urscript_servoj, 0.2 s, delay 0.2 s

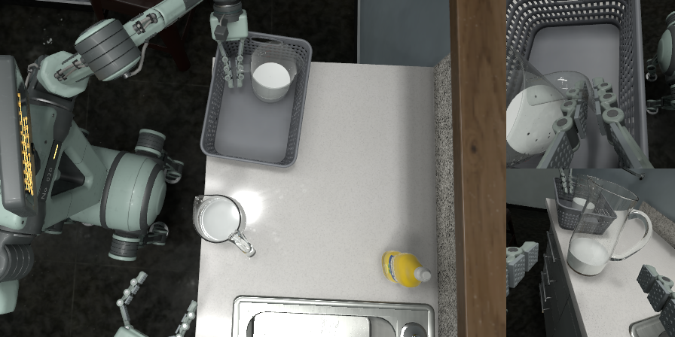R joints 96 91 -81 120 -24 51 -66, 455 -191 167, 28 93 -25, 96 -26 11, 116. L joints 142 -3 126 103 64 97 34, 484 322 87, 21 -68 -71, -96 -28 -1, 8. Torso joints 295. Camera 602 -30 1066, -3 14 -99, 98 20 0
servoj([1.6829, 1.5926, -1.4157, 2.1012, -0.4180, 0.8859, -1.1447]) # right
rq_move(0) # right
servoj([2.4766, -0.0560, 2.1924, 1.7917, 1.1254, 1.6988, 0.5867]) # left
rq_move(236) # left
set_torso([0.295])

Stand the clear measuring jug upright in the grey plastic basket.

servoj([2.4719, -0.0552, 2.1929, 1.7857, 1.1208, 1.7047, 0.5992]) # left
rq_move(192) # left
